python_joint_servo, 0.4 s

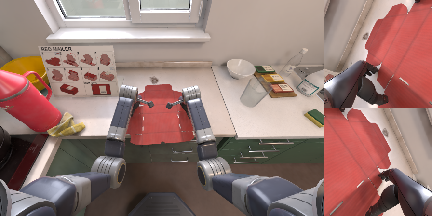R joints -15 32 5 70 -13 -74 -10, 588 -140 826, -10 -30 -95, 95 25 -18, 96, tips 15 -11 123, 21 108 124, 4 106 125, -13 107 122, -28 104 102. L joints -12 33 5 68 -13 -72 -11, 598 160 824, -10 29 -95, -96 23 18, 76, tips 15 -4 126, 20 -96 127, 4 -96 125, -12 -95 122, -28 -95 107. Torso joints 613. Base. Head 0 52. Camera 109 0 1467, 61 0 -79, 0 -100 0
right.servo_j([-0.256, 0.560, 0.080, 1.216, -0.224, -1.284, -0.178])
right.gripper.move(0.096)
right.move_thumb(0.015, -0.011, 0.123)
right.move_index(0.021, 0.108, 0.124)
right.move_middle(0.004, 0.106, 0.125)
right.move_ring(-0.013, 0.107, 0.122)
right.move_little(-0.028, 0.104, 0.102)
left.servo_j([-0.215, 0.577, 0.086, 1.181, -0.220, -1.256, -0.199])
left.gripper.move(0.076)
left.move_thumb(0.015, -0.004, 0.126)
left.move_index(0.020, -0.096, 0.127)
left.move_middle(0.004, -0.096, 0.125)
left.move_ring(-0.012, -0.095, 0.122)
left.move_little(-0.028, -0.095, 0.107)
torso.move(0.613)
base.move(0.000, 0.000, 0.000)
head.move(-0.001, 0.908)

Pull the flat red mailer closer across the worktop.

right.servo_j([-0.273, 0.474, 0.076, 1.343, -0.221, -1.340, -0.172])
right.move_thumb(0.015, -0.012, 0.123)
right.move_index(0.021, 0.107, 0.123)
right.move_ring(-0.012, 0.107, 0.122)
right.move_little(-0.028, 0.105, 0.102)
left.servo_j([-0.232, 0.497, 0.083, 1.295, -0.216, -1.306, -0.192])
left.gripper.move(0.074)
left.move_thumb(0.015, -0.005, 0.125)
left.move_index(0.020, -0.097, 0.126)
left.move_middle(0.004, -0.095, 0.125)
left.move_ring(-0.012, -0.094, 0.122)
left.move_little(-0.028, -0.096, 0.107)
